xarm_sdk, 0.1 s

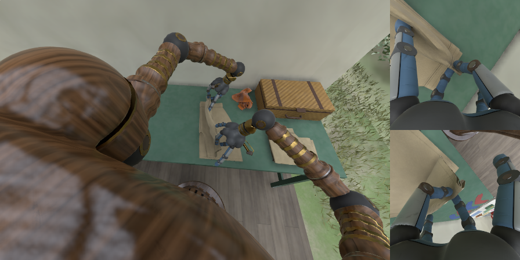R 400 121 977, -28 42 -86, -45 74 51, 1, tips 0 -22 176, 116 0 177, 0 -1 176, -116 0 177. L 724 382 903, -28 43 -86, -44 73 52, 3, tips 0 7 178, 126 0 173, 0 -15 178, -127 0 172. Base. Head 37 60. Camera 91 41 1643, 39 30 -87, 60 -80 0
right.set_servo_cartesian([399.7, 120.6, 976.7, 149.5, -1.1, -148.0])
right.set_gripper_position(5)
right.move_thumb(0.0, -21.6, 176.0)
right.move_index(115.7, 0.0, 177.1)
right.move_middle(-0.5, -0.8, 176.4)
right.move_ring(-115.6, 0.0, 176.6)
left.set_servo_cartesian([723.7, 381.7, 903.1, 148.9, -0.9, -148.2])
left.set_gripper_position(12)
left.move_thumb(0.0, 7.2, 177.9)
left.move_index(126.1, -0.4, 172.9)
left.move_middle(-0.3, -15.1, 178.0)
left.move_ring(-127.1, 0.0, 172.3)
base.move(0.0, 0.0, 0.0)
head.move(37.1, 60.1)

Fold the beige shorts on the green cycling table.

right.set_servo_cartesian([384.7, 144.6, 994.1, 149.3, -1.0, -148.0])
right.set_gripper_position(0)
right.move_thumb(0.0, -4.3, 165.5)
right.move_index(115.6, 0.0, 177.1)
right.move_middle(0.4, -28.3, 153.9)
right.move_ring(-115.2, 0.0, 176.8)
left.set_servo_cartesian([715.9, 396.1, 911.8, 148.4, -1.0, -148.2])
left.set_gripper_position(0)
left.move_thumb(0.0, -14.7, 162.4)
left.move_index(129.1, 0.0, 171.2)
left.move_middle(0.3, 16.7, 156.0)
left.move_ring(-129.2, 0.0, 171.3)
base.move(0.0, -0.1, 0.0)
